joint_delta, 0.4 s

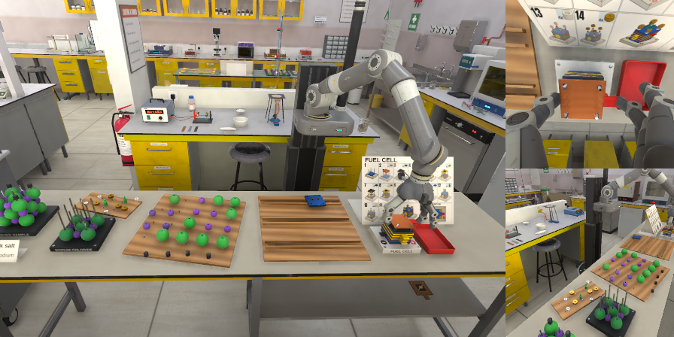R joints -28 53 -14 78 0 59 -97, 678 222 111, 0 1 -100, -2 100 1, 96, tips 0 -63 176, 30 94 176, 0 57 178, -30 94 176. Torso joints 872. Base. Camera 1484 -381 775, -87 3 -49, 1 100 3

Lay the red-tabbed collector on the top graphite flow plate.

R508511509503511478500485t500517499i500500500m500475498r500500501 B500500500
